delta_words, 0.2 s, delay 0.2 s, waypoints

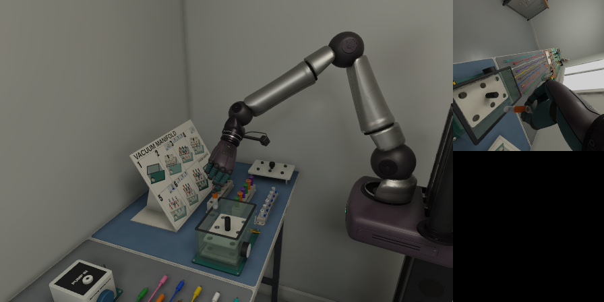R -39 441 768, -44 90 2, -2 1 -100, 3, tips 15 33 124, 16 58 125, 7 44 63, -10 42 56, -22 41 52. Base. Camera 643, 0 39 92, 100 1 0

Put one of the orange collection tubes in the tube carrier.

R left 15 down 38 near 55 tipnear 1 ccw 14 close 3t501512496i502489496m500500500r500500500l501499501 B499500500
